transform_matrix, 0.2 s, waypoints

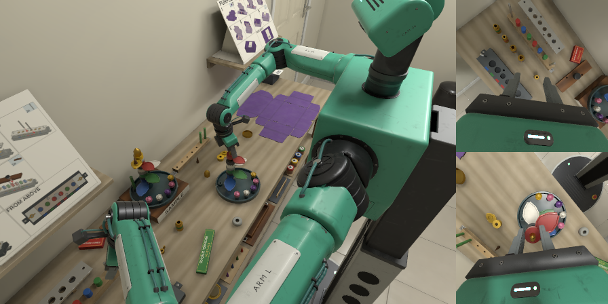R 486 -89 183, -15 -21 -97, -83 56 1, 32. L 514 516 254, 33 27 -90, 65 -76 1, 51. Base. Camera 72 670 975, 37 -64 -67, -87 -49 0
right matrix: -0.543 -0.826 -0.150 0.486 -0.800 0.564 -0.207 -0.089 0.256 0.007 -0.967 0.183; gripper: 0.032
left matrix: 0.684 0.652 0.327 0.514 0.591 -0.758 0.275 0.516 0.427 0.006 -0.904 0.254; gripper: 0.051
base: 0.000 0.000 0.000

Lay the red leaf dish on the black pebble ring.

right matrix: -0.544 -0.825 -0.150 0.486 -0.798 0.565 -0.210 -0.091 0.258 0.006 -0.966 0.165; gripper: 0.022
left matrix: 0.684 0.652 0.328 0.514 0.591 -0.758 0.275 0.515 0.428 0.005 -0.904 0.254
